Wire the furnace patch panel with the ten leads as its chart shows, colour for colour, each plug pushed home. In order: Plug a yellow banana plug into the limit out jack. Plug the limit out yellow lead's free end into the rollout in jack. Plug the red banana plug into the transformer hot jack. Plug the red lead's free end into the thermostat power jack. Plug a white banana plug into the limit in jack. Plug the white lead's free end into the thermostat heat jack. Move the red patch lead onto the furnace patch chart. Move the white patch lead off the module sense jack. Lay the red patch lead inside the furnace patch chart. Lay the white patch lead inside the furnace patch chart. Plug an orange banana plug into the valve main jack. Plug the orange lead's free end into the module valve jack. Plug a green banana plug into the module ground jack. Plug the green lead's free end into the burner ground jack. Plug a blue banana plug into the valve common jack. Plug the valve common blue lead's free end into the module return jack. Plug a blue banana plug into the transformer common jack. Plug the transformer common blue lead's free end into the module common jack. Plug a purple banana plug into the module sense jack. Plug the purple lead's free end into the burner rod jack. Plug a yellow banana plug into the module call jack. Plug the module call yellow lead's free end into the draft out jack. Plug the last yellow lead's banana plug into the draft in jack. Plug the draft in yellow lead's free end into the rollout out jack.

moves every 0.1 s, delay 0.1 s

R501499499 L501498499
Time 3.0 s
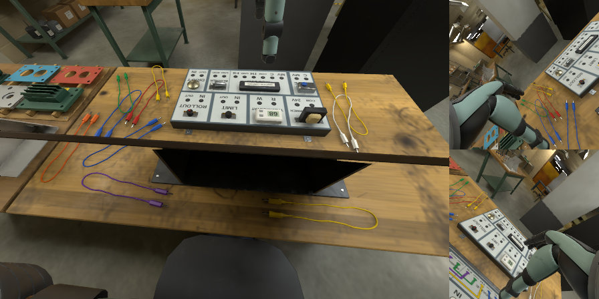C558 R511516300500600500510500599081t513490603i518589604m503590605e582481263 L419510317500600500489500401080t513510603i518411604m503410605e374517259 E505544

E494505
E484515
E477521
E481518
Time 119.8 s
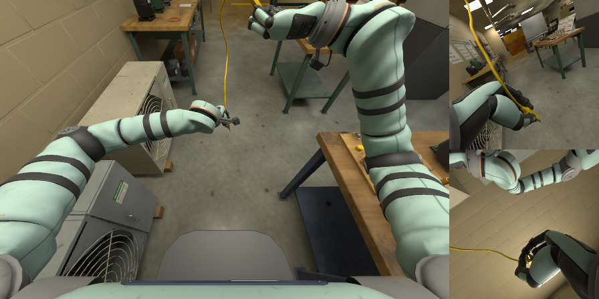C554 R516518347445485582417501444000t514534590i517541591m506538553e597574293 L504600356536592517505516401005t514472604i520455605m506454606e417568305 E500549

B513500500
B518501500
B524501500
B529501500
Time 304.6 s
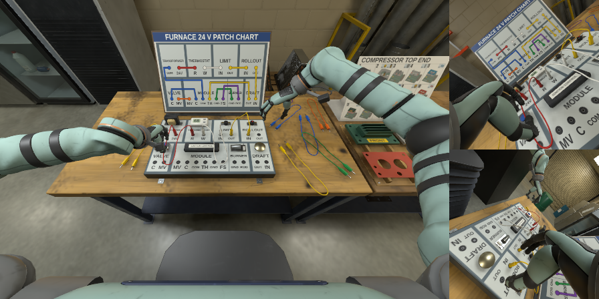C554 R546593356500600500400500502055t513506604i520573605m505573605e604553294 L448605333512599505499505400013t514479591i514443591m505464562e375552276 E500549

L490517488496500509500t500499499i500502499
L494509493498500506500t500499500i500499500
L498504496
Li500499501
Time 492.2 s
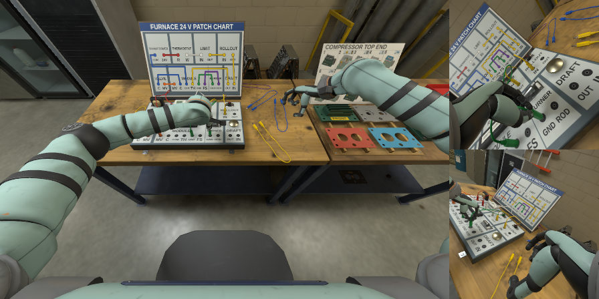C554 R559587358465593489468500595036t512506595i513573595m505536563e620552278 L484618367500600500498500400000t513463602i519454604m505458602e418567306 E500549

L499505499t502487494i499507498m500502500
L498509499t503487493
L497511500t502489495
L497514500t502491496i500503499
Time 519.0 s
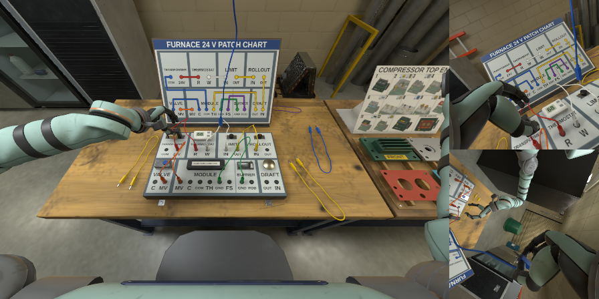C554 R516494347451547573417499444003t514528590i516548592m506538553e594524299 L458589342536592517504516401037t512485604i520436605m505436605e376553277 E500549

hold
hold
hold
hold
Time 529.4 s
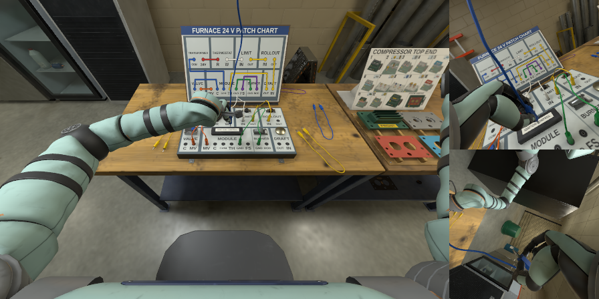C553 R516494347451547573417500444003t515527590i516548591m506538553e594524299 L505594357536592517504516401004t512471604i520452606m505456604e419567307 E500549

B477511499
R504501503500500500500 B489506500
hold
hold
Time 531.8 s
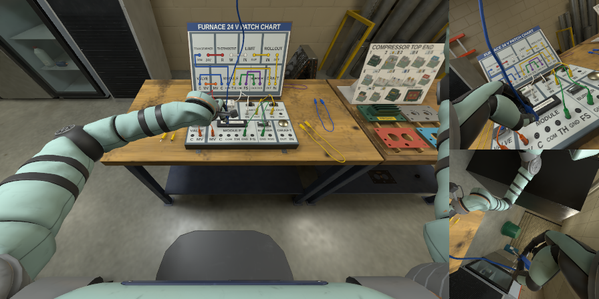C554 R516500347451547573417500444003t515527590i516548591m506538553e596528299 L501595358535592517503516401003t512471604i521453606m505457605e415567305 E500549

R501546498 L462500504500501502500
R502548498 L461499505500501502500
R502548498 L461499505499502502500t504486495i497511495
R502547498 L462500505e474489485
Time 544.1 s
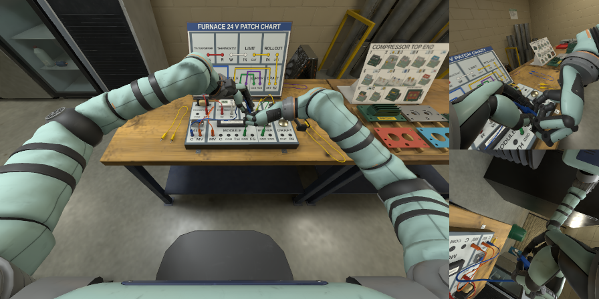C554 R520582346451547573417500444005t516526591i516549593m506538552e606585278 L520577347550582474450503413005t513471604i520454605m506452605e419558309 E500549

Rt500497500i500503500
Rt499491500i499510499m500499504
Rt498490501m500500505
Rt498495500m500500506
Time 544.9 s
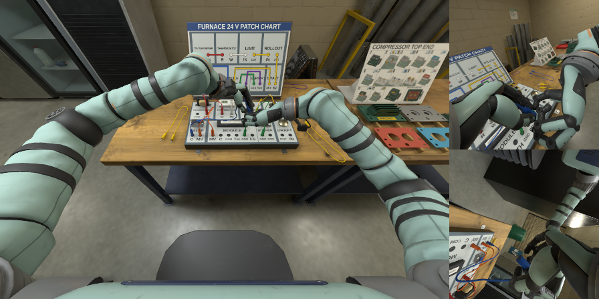C554 R521581345451547573417500444018t514518591i514560591m506537560e606584278 L520577347550582474450503413005t513471604i520454605m506452605e419558309 E500549

R516488482499502499500
R523488481497504498500t499494500i499506500m500500501 L499499499
R529491483494507498500t498489501i498511502 L497500501501498502500
R533496488492509497500t499488504i499512504 L494503505502496504500
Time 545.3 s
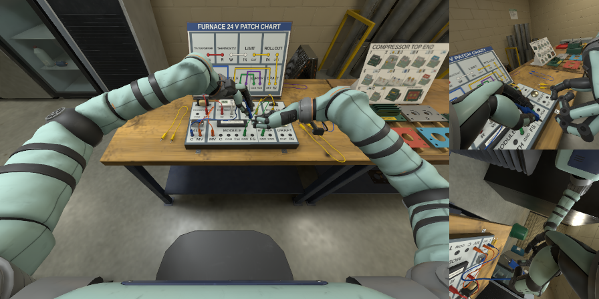C554 R530577338455550574414500448021t514516591i514563592m506536562e614580272 L520577347550583474451503413005t513471604i520454605m506452605e419558309 E500549

R535500494491511495500i499508503 L491507510503493507500
R536503498489513495500 L489510514504491509500
R536504500489513495500 L487512516505490511500
R537504500489513495500 L486513517506489512500
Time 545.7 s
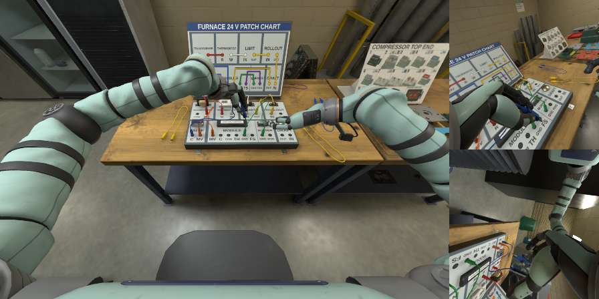C554 R546579335472564572406498465036t513506594i513573595m506536562e624571263 L516582353542589484460503408005t513471604i520454605m506452605e419556309 E500549

R537504500488514496500 L486513517506488512500t501488496m499506497
R537504500488514497500 L486512517506488512500t501487495i498506497
R536504500488513498500 L486512517506489512500t501485494i498507497m499507496
R536504500488513498500 L486513517506489512500m500507497
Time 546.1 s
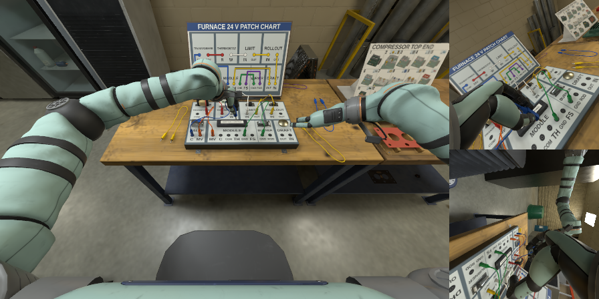C554 R564582335489577563401498485036t513506595i513573595m506536562e629561255 L509588362527596499476505403005t512470604i520454605m505452605e422553310 E500549

R537504500488514498500 L486514518506488512500t501486495
R537504500488514499500 L485514514506489512500
R537505500488514500500 L484513508505490511500
R537505501488514500500 L483514500504492508500
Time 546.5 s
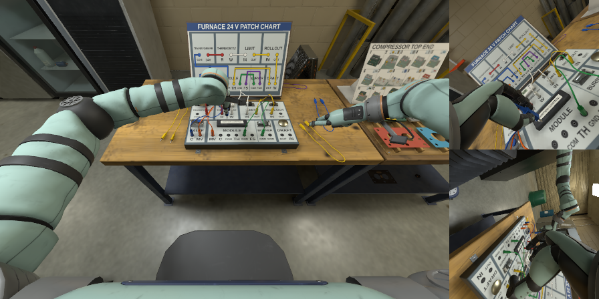C554 R581585335502588548400498507036t513506595i513573595m506536562e632553249 L502595369509599510492511401005t512470604i520454605m506452605e427553311 E500549

R537504501488513501500 L482515491503495505500
R537504500488513502500 L483518486502497503500
R537505500488514502500 L487521486
R535504500489513502500 L492523489e495510497
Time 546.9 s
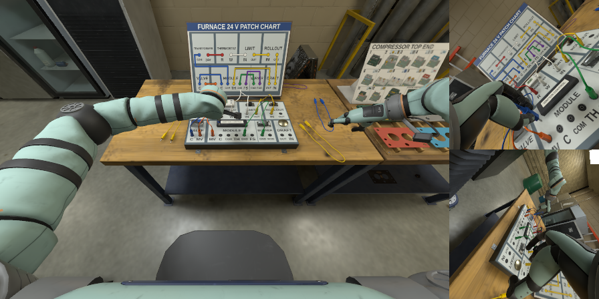C554 R598588335506595529404498528036t513506595i513573595m506536562e632549247 L495603366501599515498515401005t512470604i520454605m506451605e424556311 E500549

R532503500490511502500 L496523494
R525503500492509501500 L498518497
R515502500495506500500 L499511498
R507500499498503500500 L499505499
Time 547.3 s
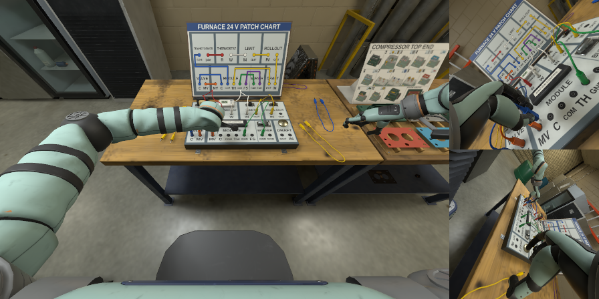C554 R611590335506599515409500542036t513506595i513573595m506536562e632548248 L494613364501599515498515401005t512470604i520454605m506451605e422561309 E500549

R502498498
hold
hold
L499499499
L499499499
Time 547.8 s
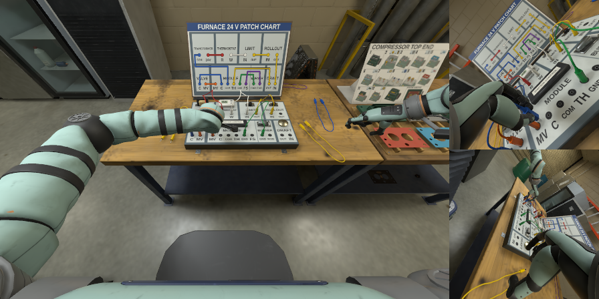C554 R613590335507599514410500544036t513506595i513573595m506536562e632548248 L494614364501599515498515401005t512470604i520454605m506451605e423562309 E500549

hold
R498498499
Lt503486495i499506498m499508496
R498498499
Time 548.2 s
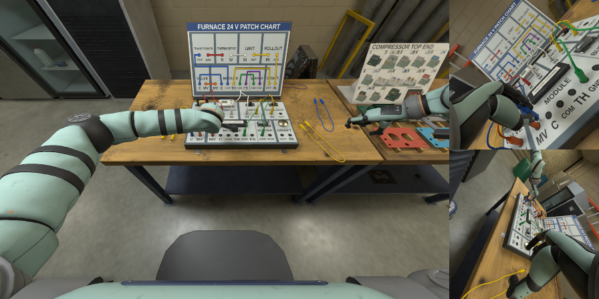C554 R613591335507599514410500544036t513506595i513573595m506536562e632548248 L494614364501599515498515401005t512470604i520454605m506452605e423562309 E500549

hold
hold
L507501500499500498500
L513504502498500497500
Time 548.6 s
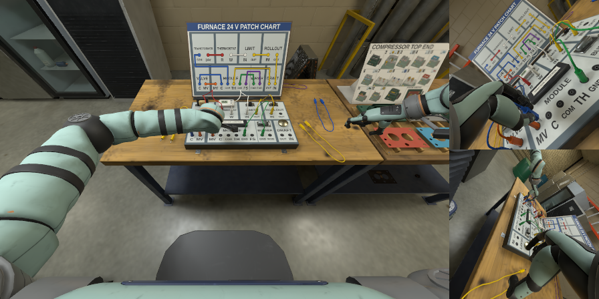C554 R612590335507599514410500544036t513506595i513573595m506536562e632548248 L494614364501599514498514401005t513470604i520454605m505452605e423562309 E500549

L508506504499500498500
L500507504
L496506503
L495505503
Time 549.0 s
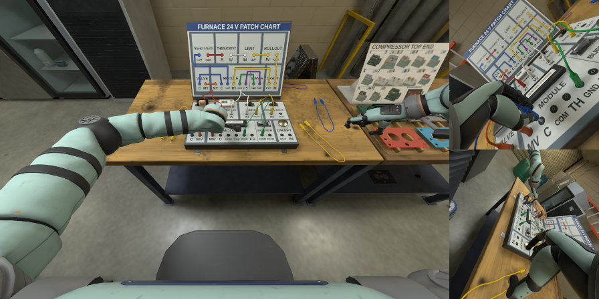C554 R612591335507599514410500544036t513506595i513573595m506536562e632548248 L497618366503599513498513401005t513470604i520454605m505452605e426564309 E500549

L497504502
L498503501
L499504500
L500505499
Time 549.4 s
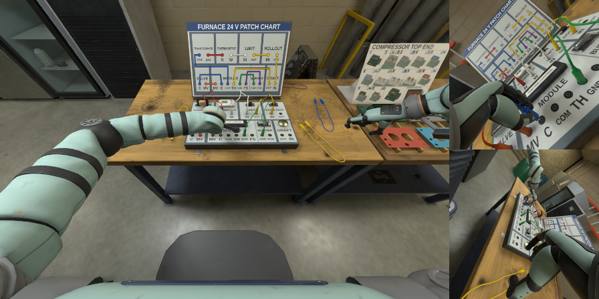C554 R613590335507599514410500544036t513506595i513573595m506536562e632548248 L496620368504599513498513401005t513470604i520454605m505452604e426565309 E500549

hold
hold
hold
L498503499
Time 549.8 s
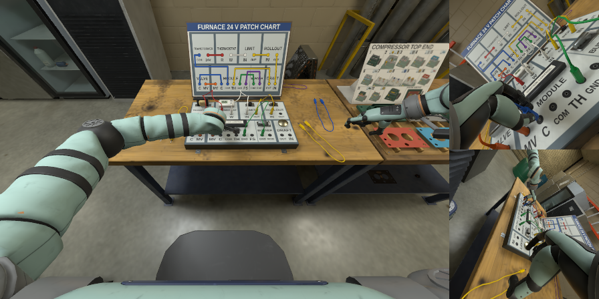C553 R612590335507599514410500544036t513506595i513573595m506536562e632548249 L497621368504599513498513401004t513470604i520454605m505452604e427566309 E500549

L499506499
L499508498
L499508498
L499510498
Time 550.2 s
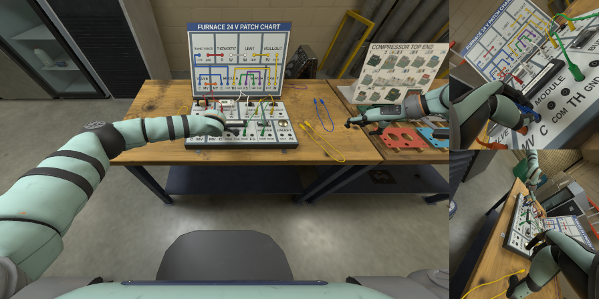C553 R612590335507599514410500544036t513506595i513573595m506536562e632548249 L497623368504599513498513401004t513470604i520454605m505452604e427567309 E500549

L499511499t501487495i498507497
L499510499
hold
hold
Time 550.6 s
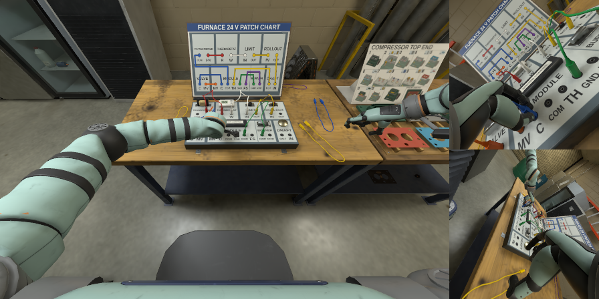C553 R613590335507599514410500544036t513506595i513573595m506536562e632548249 L497625368504599513498513401003t512469603i520454605m505452604e427569309 E500549

hold
L498502499
L498500499t501491497i498505498m500506498
Lt500497499i499502499m500502499
Lt500501500i500499500m500499500
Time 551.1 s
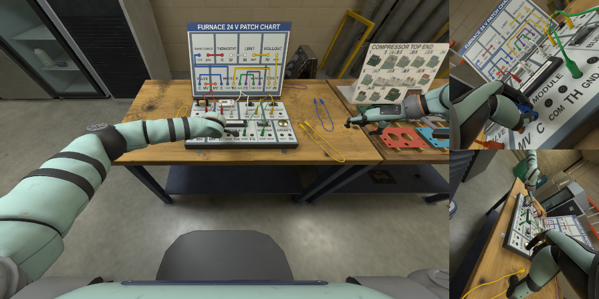C553 R612591335507599514410500544036t513506595i513573595m506536562e632548249 L496625368504599513498513401004t512469603i520454605m505452604e427569308 E500549

Lt500501500m500498500
Lt500502500i500498500m500498500
Lt500502500i500498500m500497500
Lt500506500i500493500m500494500
Lt500513501i500484500m500488501
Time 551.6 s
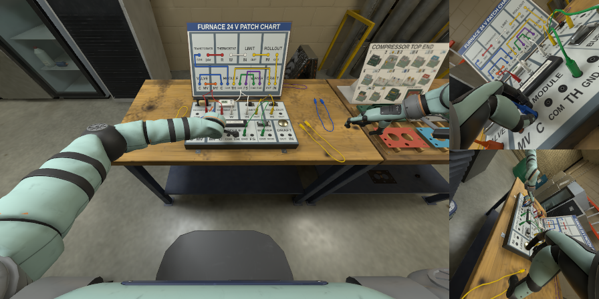C554 R612590335507599514410500544036t513506595i513573595m506536562e632548248 L496626367504599513498513401009t512472603i521451605m505450604e427569308 E500549

Lm500489501
Li499491500
hold
Lm501498500
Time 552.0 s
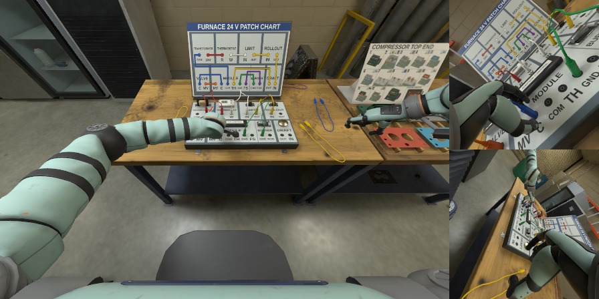C554 R612590335507599514410500544036t513506595i513573595m506536562e632548248 L496626367504599513498513401034t512483604i520436605m505438605e427569308 E500549

Lt501501500
hold
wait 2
R500498498499501500500 L499494499
R501499498 L499489499e499492502
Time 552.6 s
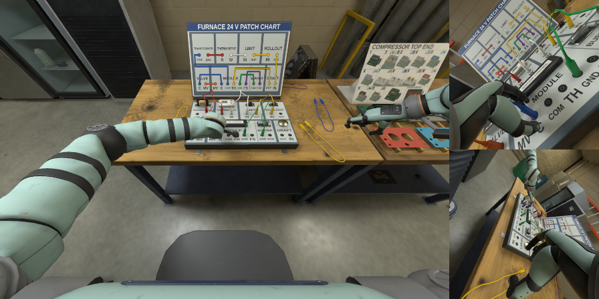C554 R613590335507599514410500544036t513506595i513573595m506536562e632548248 L496625367504599513498513401036t513485604i520436605m506436605e427569308 E500549

R503499499499501500500 L499481498e498488503
R505499499499502501500 L499474497e496486503
R507499499498503501500 L497467496500500499500
R508500499498503501500 L494464494
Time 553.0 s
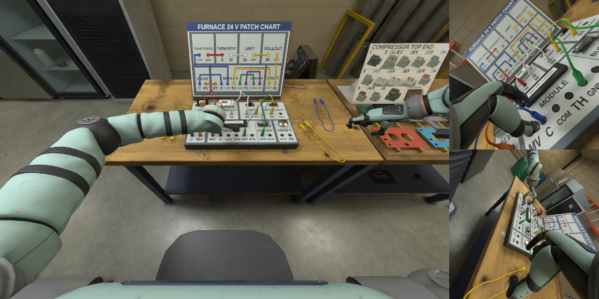C554 R615591335506599511411500547036t513506595i513573595m506536562e632548249 L496616367504599513498513401036t513485604i520436605m506436605e426564309 E500549

R508500499498504501500 L488465492500500497500
R508500499497504501500 L481469488501500496500
R507499499497503501500 L473474483501500494500
R507499499498503501500 L466479479500500492500
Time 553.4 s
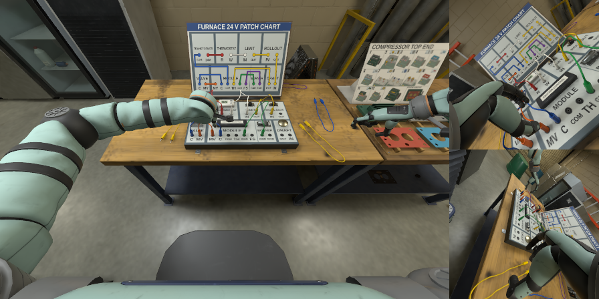C554 R619592335504600507414500551036t513506595i513573595m506536562e632548250 L490602363509599514499515401036t513485604i520436605m506436605e417557308 E500549

R508500499498503501500 L462483476500499491500e454490478
R508500499498503501500 L460485475501499491500
R508500499498503501500 L458486474501500490500
R508499499498503501500 L459487474500500490500
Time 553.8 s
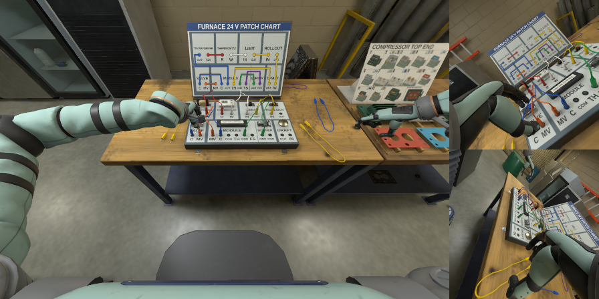C554 R623592335502600503417500555036t513506595i513573595m506536562e632549251 L474595353523596516502516401036t513485604i520436605m506436605e396553299 E500549

R507499499498503501500 L463488477500500492500
R506500499498503501500 L468489480500500493500
R504500499 L477492486500500494500
R502499499499501500500 L486495491
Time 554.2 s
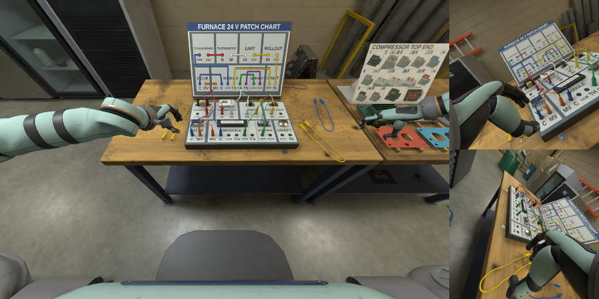C554 R626593335500600500419500559036t513506595i513573595m506536562e632550252 L459589344534592517504517401036t513485604i520436605m506436605e379548282 E500549

L494498496500500499500
L498499499
hold
R500498499
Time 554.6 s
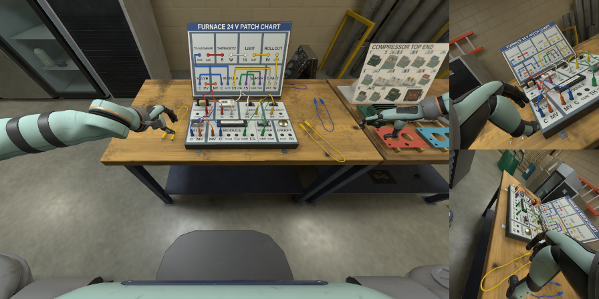C554 R627593335500600499419500559036t513506595i513573595m506536562e631550253 L457589343536592517504516401036t513485604i520436605m506436605e376546278 E500549

hold
hold
B501496503
B502488509
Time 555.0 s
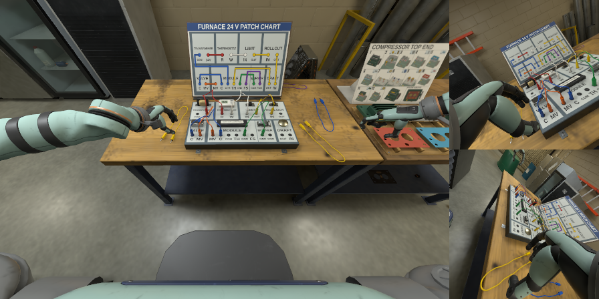C554 R627593335500600499419500559036t513506595i513573595m506536562e631550253 L457589343536592517504516401036t513485604i520436605m506436605e376546278 E500549

B503480515
B505472520
B507464526
B508457531
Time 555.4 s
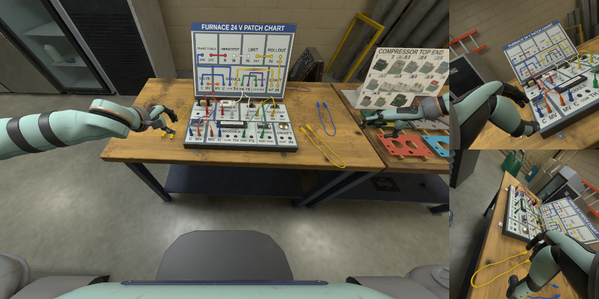C553 R628592335500600500419501559036t513506595i513573595m506536562e631550252 L458589343536592517504516401036t513485604i520436605m506436605e376547279 E500549

B509451536
B511446540
B512441543
B513438546
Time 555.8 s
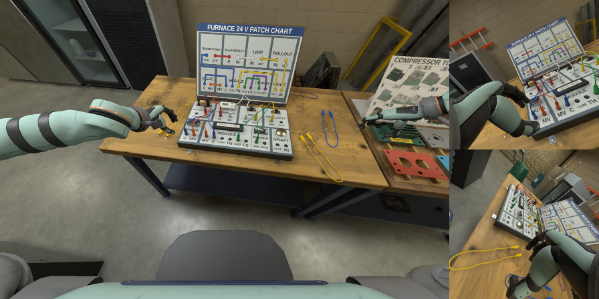C553 R627592335500600500419500559036t513506595i513573595m506536562e629550251 L457589343536592517504516401036t513485604i520436605m506436605e374547280 E500549

B514435548
B514433549
B514433549
B514434549
